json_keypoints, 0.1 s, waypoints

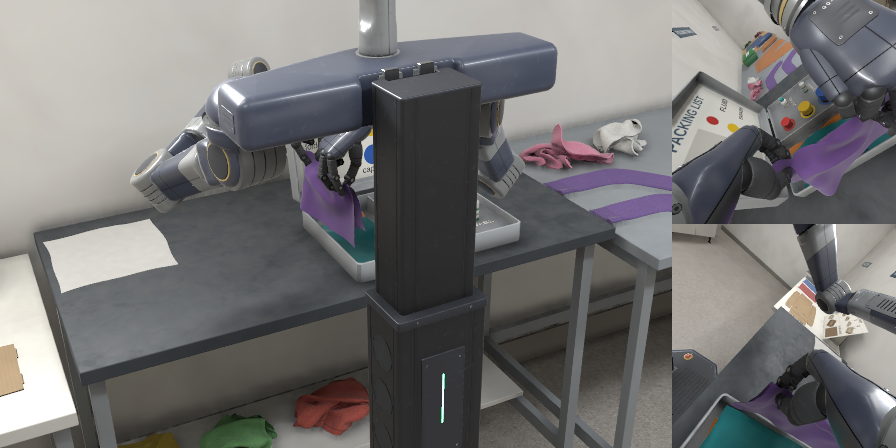R 309 -64 195, 1 0 -100, 1 100 0, 0, tips 14 42 122, 24 54 126, 6 56 123, -10 43 56, -22 42 51. L 466 -60 195, 0 0 -100, 0 100 0, 0, tips 15 -45 122, 23 -57 125, 6 -58 123, -11 -43 56, -22 -42 51. Base. Camera -1145 629 924, 81 -38 -45, -44 -90 -3
{"right": {"points": [308.1, -64.2, 314.8, 308.8, -73.9, 194.8, 308.9, -53.9, 194.8], "thumb": [14.5, 42.4, 122.1], "index": [23.6, 53.6, 125.7], "middle": [5.7, 55.6, 123.2], "ring": [-10.1, 43.2, 55.8], "little": [-21.7, 41.8, 50.8]}, "left": {"points": [466.4, -60.2, 314.6, 466.0, -50.1, 194.6, 466.0, -70.1, 194.6], "thumb": [15.4, -45.2, 121.6], "index": [23.3, -56.7, 124.9], "middle": [5.6, -58.4, 123.4], "ring": [-10.5, -43.0, 55.8], "little": [-21.9, -41.6, 51.1]}, "base": [0.0, 0.0, 0.000]}

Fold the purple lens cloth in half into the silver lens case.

{"right": {"points": [309.1, -92.1, 314.3, 308.4, -101.6, 194.3, 308.5, -81.3, 194.4], "thumb": [16.9, 54.0, 117.5], "index": [21.5, 43.9, 121.8], "middle": [5.6, 51.4, 121.4], "ring": [-10.2, 43.0, 55.7], "little": [-21.3, 41.8, 50.8]}, "left": {"points": [465.9, -87.4, 315.0, 465.9, -77.4, 195.0, 465.7, -97.9, 195.0], "thumb": [16.9, -54.7, 117.5], "index": [22.5, -49.4, 122.1], "middle": [5.5, -55.0, 122.1], "ring": [-10.7, -43.4, 55.6], "little": [-21.0, -40.4, 52.1]}, "base": [0.0, 0.2, 0.000]}
